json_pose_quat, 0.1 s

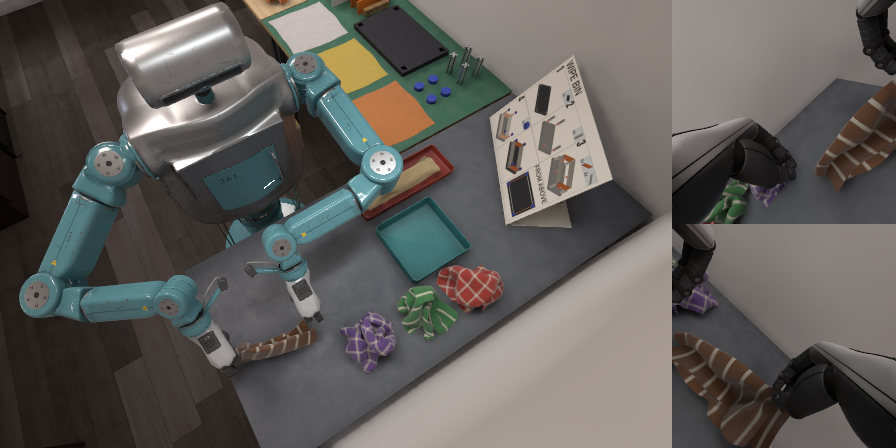R 529 -231 882, 9 0 -100, 100 1 9, 0, tips 16 43 122, 22 57 124, 4 56 124. L 531 -30 878, 8 0 -100, -100 -1 -8, 0, tips 15 -44 124, 22 -53 126, 4 -50 125. Base. Camera 757 -40 1781, -40 19 -90, 51 86 -5
{"right": {"position": [0.529, -0.231, 0.882], "rotation": [0.032, 0.704, 0.709, 0.031], "gripper": 0.000, "thumb": [0.016, 0.043, 0.122], "index": [0.022, 0.057, 0.124], "middle": [0.004, 0.056, 0.124]}, "left": {"position": [0.531, -0.030, 0.878], "rotation": [0.027, -0.710, 0.703, -0.030], "gripper": 0.000, "thumb": [0.015, -0.044, 0.124], "index": [0.022, -0.053, 0.126], "middle": [0.004, -0.050, 0.125]}, "base": [0.000, 0.000, 0.000]}

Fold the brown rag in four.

{"right": {"position": [0.530, -0.232, 0.881], "thumb": [0.016, 0.051, 0.119], "index": [0.021, 0.049, 0.121], "middle": [0.004, 0.056, 0.123]}, "left": {"position": [0.541, -0.038, 0.864], "rotation": [0.011, -0.711, 0.703, -0.027], "thumb": [0.015, -0.039, 0.124], "index": [0.022, -0.057, 0.126], "middle": [0.004, -0.055, 0.125]}}
